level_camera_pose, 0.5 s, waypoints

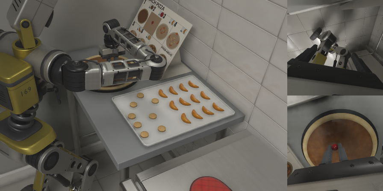R -110 800 1224, 1 100 -1, -88 0 -47, 20. L -450 1040 1236, 17 97 -17, 98 -16 8, 110. Base. Camera 1722, 3 62 79, 100 -4 0
R472700556501600499412500453020 L387760559517597483598484508110 B500500500

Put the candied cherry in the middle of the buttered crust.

R463709569500600500412500453018
